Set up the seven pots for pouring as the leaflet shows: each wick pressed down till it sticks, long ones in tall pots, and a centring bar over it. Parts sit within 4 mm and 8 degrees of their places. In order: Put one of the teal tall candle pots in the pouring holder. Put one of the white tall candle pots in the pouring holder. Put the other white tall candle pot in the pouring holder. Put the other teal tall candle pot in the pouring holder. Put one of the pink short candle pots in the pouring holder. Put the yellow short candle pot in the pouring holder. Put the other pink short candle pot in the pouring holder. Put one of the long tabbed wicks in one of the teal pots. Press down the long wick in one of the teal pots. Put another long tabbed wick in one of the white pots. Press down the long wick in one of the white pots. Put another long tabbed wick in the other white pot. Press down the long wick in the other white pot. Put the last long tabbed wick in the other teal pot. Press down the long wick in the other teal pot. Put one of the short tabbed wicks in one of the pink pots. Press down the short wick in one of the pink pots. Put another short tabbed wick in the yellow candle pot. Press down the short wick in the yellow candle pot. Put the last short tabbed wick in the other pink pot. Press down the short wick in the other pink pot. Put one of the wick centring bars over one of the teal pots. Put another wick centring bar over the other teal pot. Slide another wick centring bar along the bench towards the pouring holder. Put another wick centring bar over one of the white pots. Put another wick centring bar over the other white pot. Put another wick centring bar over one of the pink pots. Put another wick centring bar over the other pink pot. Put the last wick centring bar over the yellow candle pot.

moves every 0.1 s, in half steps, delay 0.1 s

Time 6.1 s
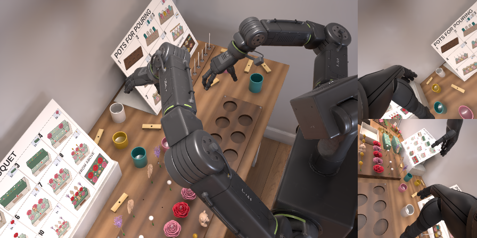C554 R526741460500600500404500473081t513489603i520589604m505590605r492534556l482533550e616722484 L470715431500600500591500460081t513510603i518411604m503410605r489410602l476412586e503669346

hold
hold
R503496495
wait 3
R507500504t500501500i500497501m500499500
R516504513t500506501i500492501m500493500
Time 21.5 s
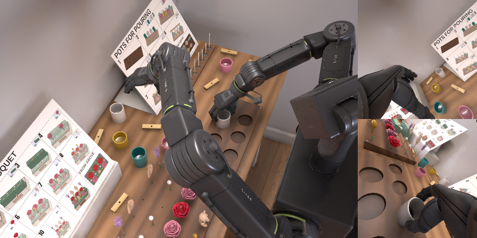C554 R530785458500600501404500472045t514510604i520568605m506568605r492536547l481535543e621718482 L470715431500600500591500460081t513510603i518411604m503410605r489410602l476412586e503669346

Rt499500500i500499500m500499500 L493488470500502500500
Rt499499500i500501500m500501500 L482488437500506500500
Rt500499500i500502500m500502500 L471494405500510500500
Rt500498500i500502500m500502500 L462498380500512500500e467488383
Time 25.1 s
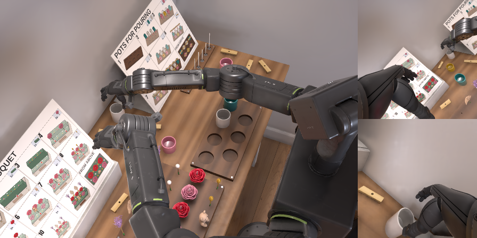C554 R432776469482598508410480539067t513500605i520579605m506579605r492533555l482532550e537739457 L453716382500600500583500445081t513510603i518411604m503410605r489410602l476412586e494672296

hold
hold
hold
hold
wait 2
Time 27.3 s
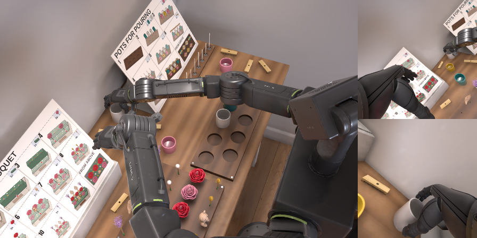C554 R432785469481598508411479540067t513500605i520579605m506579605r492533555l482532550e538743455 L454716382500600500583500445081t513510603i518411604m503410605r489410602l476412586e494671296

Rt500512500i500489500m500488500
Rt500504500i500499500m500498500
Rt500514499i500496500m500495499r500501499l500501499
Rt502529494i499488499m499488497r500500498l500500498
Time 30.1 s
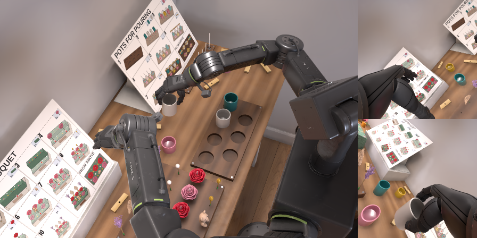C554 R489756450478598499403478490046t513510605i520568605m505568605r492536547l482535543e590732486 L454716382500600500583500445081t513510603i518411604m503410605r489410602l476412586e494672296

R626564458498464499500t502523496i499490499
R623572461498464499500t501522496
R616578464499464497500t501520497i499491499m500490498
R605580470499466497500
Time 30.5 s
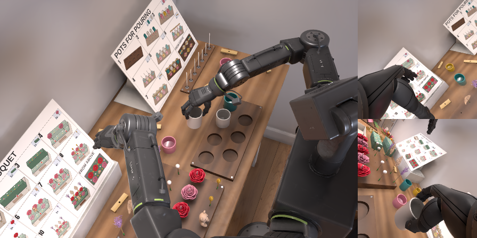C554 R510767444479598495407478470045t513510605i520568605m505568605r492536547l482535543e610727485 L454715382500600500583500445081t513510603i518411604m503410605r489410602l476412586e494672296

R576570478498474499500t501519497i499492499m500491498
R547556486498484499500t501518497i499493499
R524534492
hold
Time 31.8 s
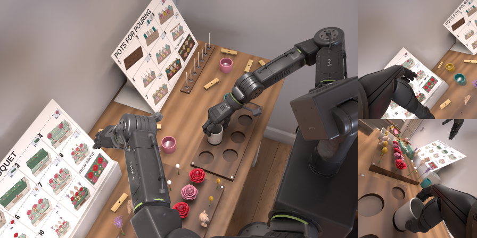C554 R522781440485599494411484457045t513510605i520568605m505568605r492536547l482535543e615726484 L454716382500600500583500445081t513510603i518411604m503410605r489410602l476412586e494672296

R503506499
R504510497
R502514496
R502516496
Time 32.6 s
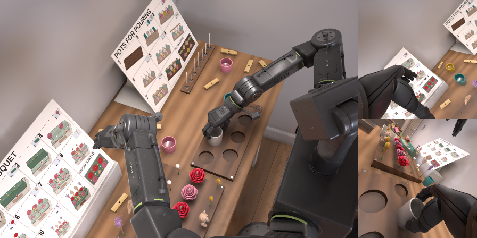C554 R522785440485599494411484457045t513510605i520568605m505568605r492536547l482535543e615728484 L454716382500600500583500445081t513510603i518411604m503410605r489410602l476412586e494672296

hold
hold
hold
R499500497
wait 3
Rt502514499i499494500m500493499
R501502498t500505500i499498500m500498500
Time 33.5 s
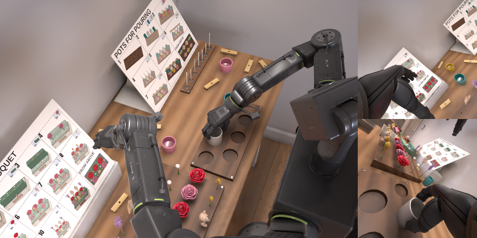C554 R522785440485599494411484457046t513510605i520568605m505568605r492536547l482535543e614728484 L454715382500600500583500445081t513510603i518411604m503410605r489410602l476412586e494672296

Rt500499500i500501500m500501500
Rt500499500i500501500
Rt500498500i500502500m500502500
R501498498t500498500i500502500m500502500
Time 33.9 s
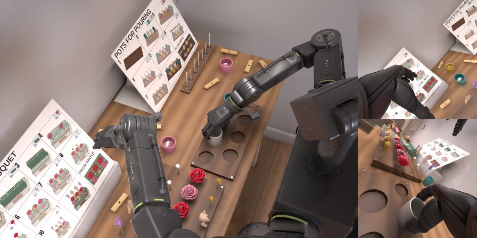C554 R522785440485599494411484457050t513508605i520570605m505570605r492536547l482535543e614728484 L454716382500600500583500445081t513510603i518411604m503410605r489410602l476412586e494672296

R501486498t500495500i500505500m500506500r500499501l500499501
R501468498t500491500i500509500m500509500r500499504l500500502
R501436498t500493500m500507500r500499503l500499503
R497408496r500499506
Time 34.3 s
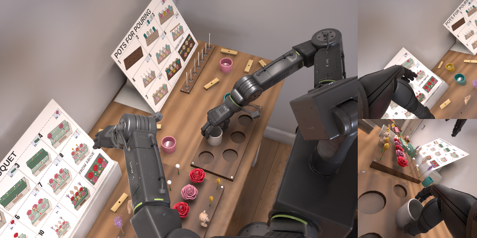C554 R522781440485599494411484457065t513500605i520578605m505578606r492535550l482535545e615726484 L454716382500600500583500445081t513510603i518411604m503410605r489410602l476412586e494672296

R478394496501496498500l501498504
R453400492502494496500
R418432490503488495500r500500502l500499503e398536516
R390470487503486495500e365548511
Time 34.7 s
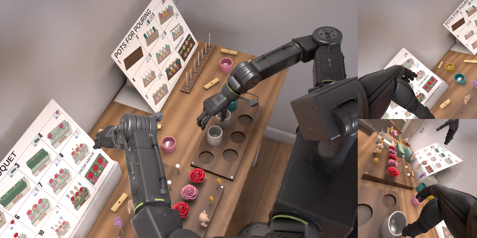C554 R515765439487599495412486454067t513499605i520579605m505579605r492534555l482533549e608727485 L454715382500600500583500445081t513510603i518411604m503410605r489410602l476412586e494672296

R373498486503482495500l500500501
R367512485504482493500
R367516485504482493500
R368518483505482494500l500500501
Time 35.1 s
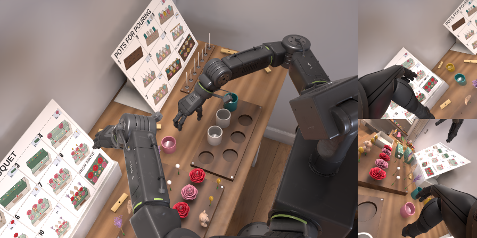C554 R494765437492600495417490445067t513499605i520579605m505579605r492534555l482533549e583735484 L454716382500600500583500445081t513510603i518411604m503410605r489410602l476412586e494672296

R368522478504482496500
R369524472506482496500
R373530463507482495500
R381534452507482495500
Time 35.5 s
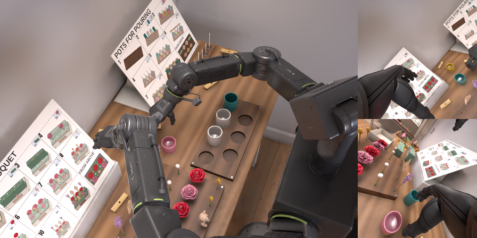C554 R472769433496600496423495436067t513499605i520579605m505579605r492534555l482533550e559739475 L454716382500600500583500445081t513510603i518411604m503410605r489410602l476412586e494672296

R400542436507484495500
R421546425506484496500
R450544435
R471536454504494500500
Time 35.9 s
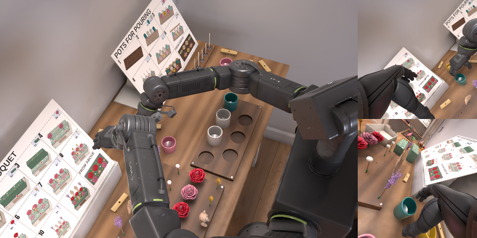C554 R457776422500600499430500429067t513499605i520579605m505579605r492534555l482533550e542740462 L454716382500600500583500445081t513510603i518411604m503410605r489410602l476412586e494672296

R488524479502498501500
hold
hold
hold
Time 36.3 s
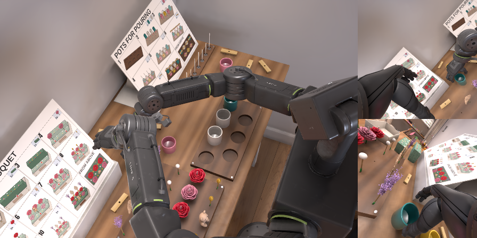C554 R455779420500600500430500428067t513499605i520579605m505579605r492534555l482533550e541742460 L454715382500600500583500445081t513510603i518411604m503410605r489410602l476412586e494672296

hold
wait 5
R505510503e501498503
R506522505
R506532505
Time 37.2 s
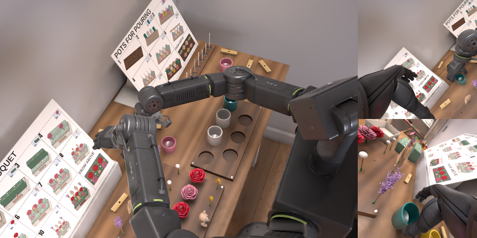C554 R456780420500600500430500428067t513499605i520579605m505579605r492534555l482533550e541742460 L454716382500600500583500445081t513510603i518411604m503410605r489410602l476412586e494672296

R504534502
R503526499
hold
R503504499
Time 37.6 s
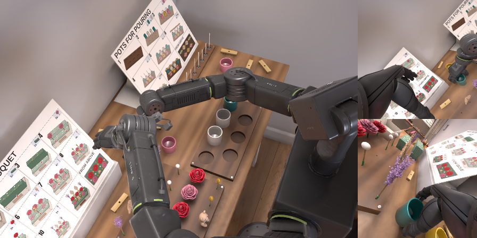C554 R456785420500600500430500428067t513499605i520579605m505579605r492534555l482533550e542744460 L454716382500600500583500445081t513510603i518411604m503410605r489410602l476412586e495672296

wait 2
R503500499t500502500i500497500m500497500
Rt500507500i500492500m500492500
Rt500511500i500488500m500488500
Rt499511500i500490500
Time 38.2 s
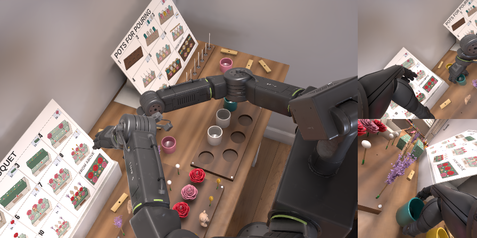C554 R456786420500600500430500428055t513505605i520572605m505572606r492534555l482533550e542744460 L454716382500600500583500445081t513510603i518411604m503410605r489410602l476412586e495672296

Rt499503500i500495500
R502500501t500499500i500499500m500499500
Rt501514498i499493499m500493498r500500499l501500499
Rt502530494i499486498m499486496r500500497l501500498
Rt503540488i498481496m499481494
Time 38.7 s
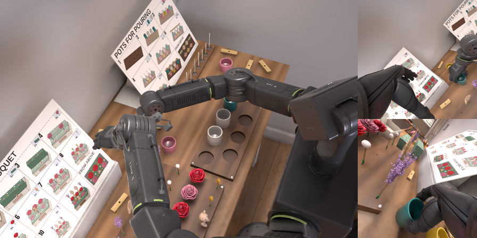C554 R456786420500600500430500428046t513509605i520567605m505567605r492534555l482533550e542744460 L454716382500600500583500445081t513510603i518411604m503410605r489410602l476412586e495672296

R503496499t503534491i498483497m499483495l501500498
R503484499t502531492r500500498l500500498
R503464499t502524495i499486498m501486497r500500498
R503434499t501518497i500489499m501489498r500500498l500500498
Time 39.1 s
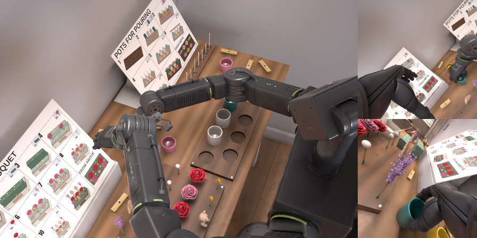C554 R456785420500600500430500428044t513511605i519567605m504567605r492534552l483533547e542743460 L454716382500600500583500445081t513510603i518411604m503410605r489410602l476412586e494672296

R503404499t500513498i500492499m501492498r500500498l500500498
R507380499t500510499i499494500m500493499r500500498
R509368500t500508499i499496499m500495499r500500498l500501498
R513364500500498500500t500506500i499497500m500496500r500501499e492422512
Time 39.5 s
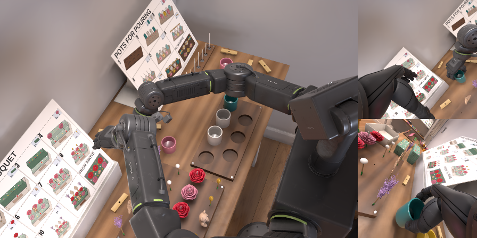C554 R456766420500600500430500428045t513509604i520566605m505567605r492534549l482533545e540736462 L454716382500600500583500445081t513510603i518411604m503410605r489410602l476412586e495672296

R520364501t500509499i500496499m500495499e498400517
R532368503t500514499i499494500m500493499l500501499e512390526
R550376503t501518498i499492499m500492498r499501499e528398530
R580408505502500501500m500491498e550432543 Le499502502
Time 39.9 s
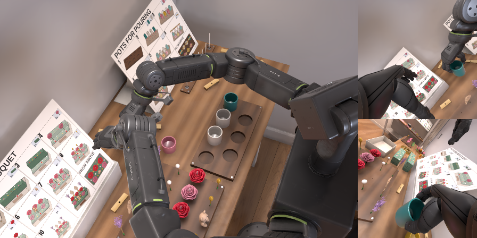C554 R460747421500600500431500428045t513509604i520566605m505567606r492534549l482534544e542719466 L454716382500600500583500445081t513510603i518411604m503410605r489410602l476412586e494671296

R609442505e576456558
R627468505503500499500t501515498r500501499e593468564
R637482504e599478561
R639490500i499493499m500492498e597486551
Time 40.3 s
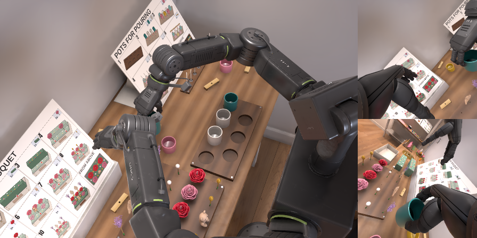C554 R480737422499600502431500428045t513509604i520566605m505566606r491536548l482535543e556712476 L454715382500600500583500445081t513510603i518411604m503410605r489410602l476412586e494671296

R638496497t501514498
R630518496i499494499m500493498
R618542497502500496500t500514499
R596570497t500513499m500494499
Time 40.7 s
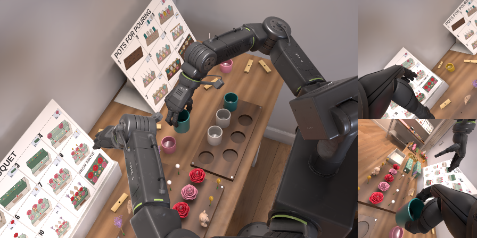C554 R499737421499600502431501428045t513509604i520566605m505566605r491536547l482535543e573713483 L454716382500600500583500445081t513510603i518411604m503410605r489410602l476412586e495672296

R573588496
R551600496t501514499l500501499
R537604498t501515499m500493499
R526604497
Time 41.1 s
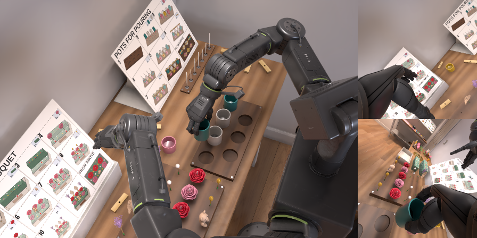C554 R511752421500600503431502428045t513509604i520566605m505567606r491536547l482535543e582719486 L454715382500600500583500445081t513510603i518411604m503410605r489410602l476412586e495672296

R519602498
R514598498
R510594498
R505578498
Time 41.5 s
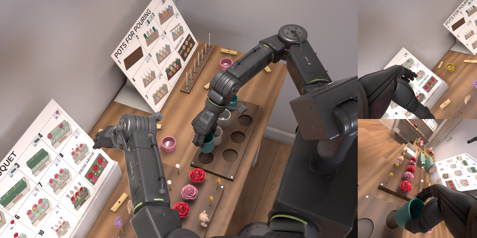C554 R513769421501600502431502428045t513509605i520566605m505567606r491536547l481536542e585726486 L454715382500600500583500445081t513510603i518411604m503410605r489410602l476412586e495672296

R504558497
R503534499
hold
hold
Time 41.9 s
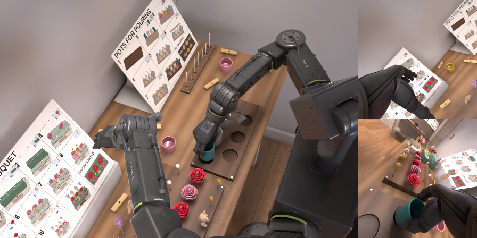C554 R514779421500600502431502428045t513509605i520566605m505567606r491536547l481536542e585729486 L454716382500600500583500445081t513510603i518411604m503410605r489410602l476412586e495672296

hold
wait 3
R500498496
hold
hold
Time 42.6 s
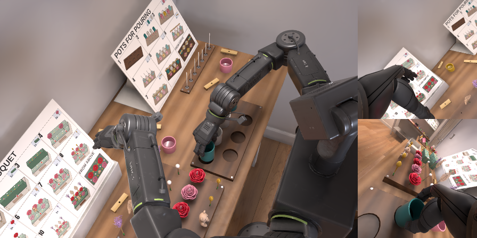C554 R514779421501600503431502428045t513509605i520566605m505567606r491536547l481536542e585729486 L454716382500600500583500445081t513510603i518411604m503410605r489410602l476412586e495672296

R501498498
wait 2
R501502498498500504500
R500506496499500506500
R500508496
R502508496
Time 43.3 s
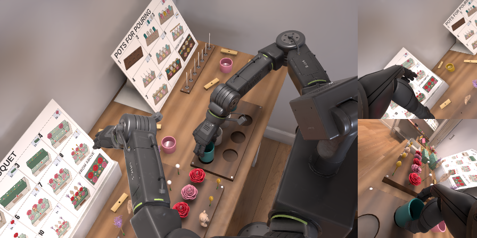C554 R514780421498600502431500428045t513509605i520566605m505567606r491536547l481536542e586730485 L454716382500600500583500445081t513510603i518411604m503410605r489410602l476412586e495672296

R501508498m500492498
R501508498t500514498
R501510498
R501512498
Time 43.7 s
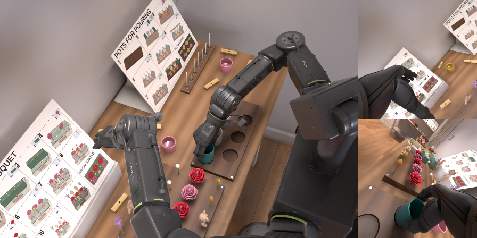C554 R513782421498600502431500428045t513509605i520566605m505567606r491536547l481536542e586731485 L454716382500600500583500445081t513510603i518411604m503410605r489410602l476412586e495672296

R501514498
R501514498
hold
hold
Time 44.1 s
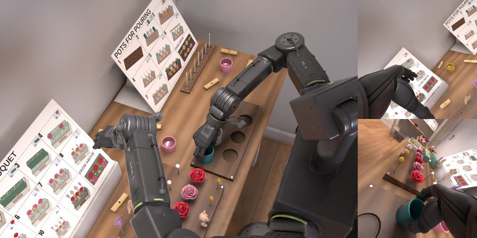C554 R513784421498600502431500428045t513509604i520566605m505567606r491536547l481536542e586732485 L454716382500600500583500445081t513510603i518411604m503410605r489410602l476412586e495672296

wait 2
R503500499t500507500i500497500m500496499
R503502499t500500501i500499500m500499500
Rt500499500i500501500m500501500
Rt500499500i500502500m500502500
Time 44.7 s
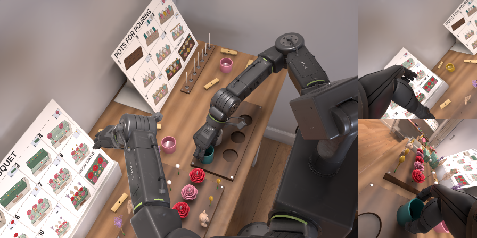C554 R513785421498600502431500428047t513507605i520566605m505567606r491536547l481536542e586732485 L454715382500600500583500445081t513510603i518411604m503410605r489410602l476412586e495672296

Rt500499499i500503500m500503500
R501498498t500498500i500503500m500503500
R501486498t500493500i500509500m500509500r500500501l500499503
R503470499t500493500i500510500m500510500r500498505
R513442502r500499504l500499504
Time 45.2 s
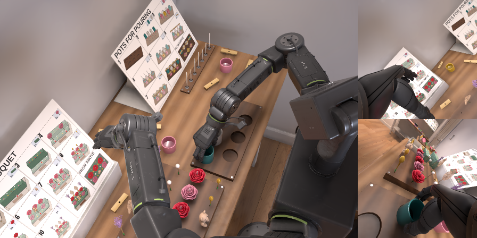C554 R514783421498600502431500428062t512501605i520575605m505576606r492535549l481535544e586731485 L454716382500600500583500445081t513510603i518411604m503410605r489410602l476412586e495672296

R520420505500504500500l501498504
R507414517498508499500r500500502
R481424529498512499500l500500502
R442446536498514499500r500500502l500500501e470476498
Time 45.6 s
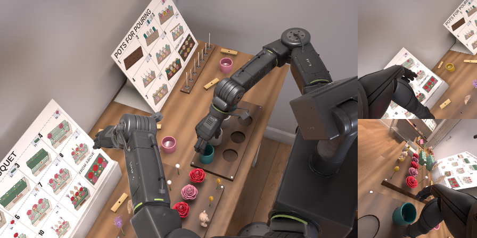C554 R514770423498600502428500430067t512499604i520579605m505579606r492534552l482533548e589726486 L454715382500600500583500445081t513510603i518411604m503410605r489410602l476412586e495672296

R408464537499514497500r500500502l500500501
R386480535499514497500
R378494533498512499500r500500502l501500501
R385520529500512500500
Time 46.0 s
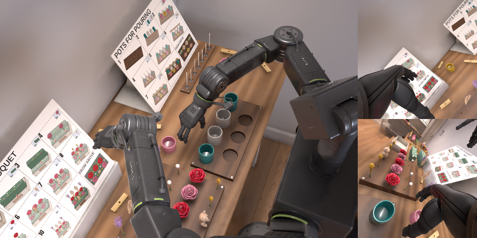C554 R498766430500600501423500436067t512499604i520579605m505579606r492534554l482533549e577725485 L454716382500600500583500445081t513510603i518411604m503410605r489410602l476412586e494671296

R395546526499512502500
R420576521r500499501
R446590513499506502500e462538481
R473584509e478530487
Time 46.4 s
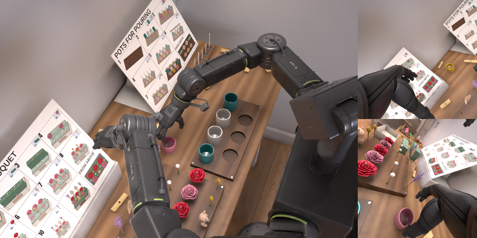C554 R482776433500600499420500440068t512499604i520579605m505579606r492534556l482533550e567730481 L454716382500600500583500445081t513510603i518411604m503410605r489410602l476412586e495671296

R489564504502502501500
R498536499
R501516498
hold
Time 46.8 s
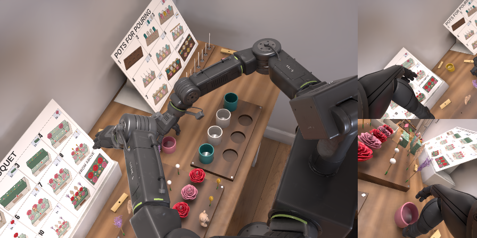C554 R481784434500600500419500441068t512499604i520579605m505579606r492533556l482533550e566732480 L454715382500600500583500445081t513510603i518411604m503410605r489410602l476412586e495671296

hold
hold
R503512499
R503524499
R503536499
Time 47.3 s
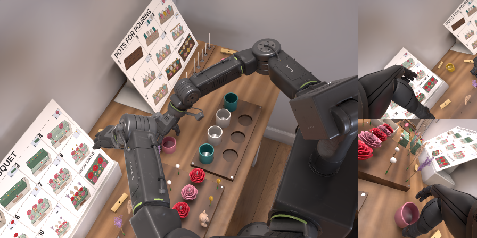C554 R481785434500600500419500441068t512499604i520579605m505579606r492533556l482533550e566733480 L454716382500600500583500445081t513510603i518411604m503410605r489410602l476412586e494671296

R503538499
R503528499
hold
hold
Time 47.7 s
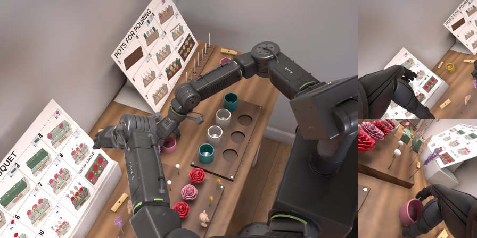C554 R481791434500600500419500441068t512499604i520579605m505579606r492533556l482533550e566736479 L454716382500600500583500445081t513510603i518411604m503410605r489410602l476412586e494671296

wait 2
R501500498t500506500i500494500m500495500
Rt500512500i500488500m500489500
Rt500513500i500488500m500488500
Rt500505500i500498500m500498499r500500499
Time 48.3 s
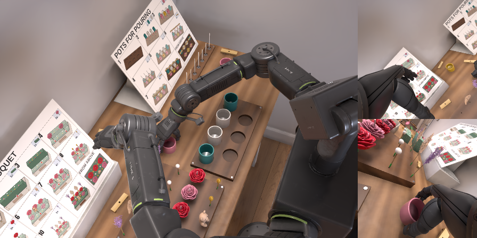C554 R481791434500600500419500441053t513506604i520571605m505573606r492533556l482533550e566736479 L454716382500600500583500445081t513510603i518411604m503410605r489410602l476412586e494671296

R503500499t501517498i499493499m500493498r500500498l500500499
Rt502531493i499485498m500487496r500500497l500500498
Rt504539487i498479496m500481495
Rt503534490i498481497m500483496r500500497l500500498
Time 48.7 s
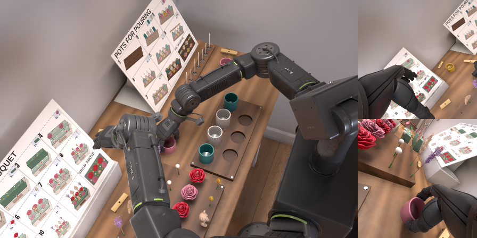C554 R481791434500600500419500441044t512512604i520569605m505569605r492533554l482533548e566736479 L454716382500600500583500445081t513510603i518411604m503410605r489410602l476412586e494671296

Rt503531491i498481497l501500498
R501496498t502525494i499485498m499486498r500500498
R501486498t501519497i499488499m500490499r500500498l501501498
R505468498t501514498i499491499m500492499r500500498l500500498
R515438496499496502500t501510499i499493500m500494499r500500498
